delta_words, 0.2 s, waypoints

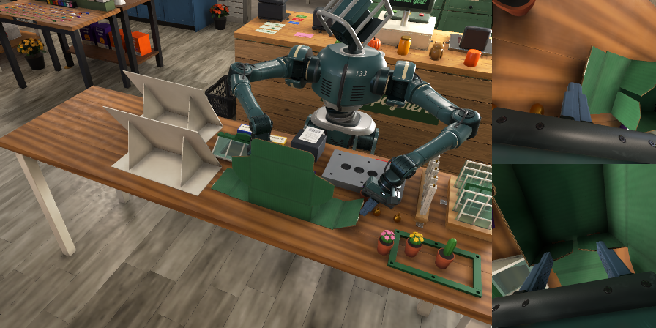R 48 872 1060, 0 100 0, -43 0 -90, 71. L 400 906 892, -40 92 -1, -85 -37 38, 0. Base. Camera 960, 0 62 79, 100 0 0

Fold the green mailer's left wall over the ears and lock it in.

R down 9 away 1 tipaway 0 open 1 L left 17 up 8 away 8 tipaway 3 tipleft 7 B500500500
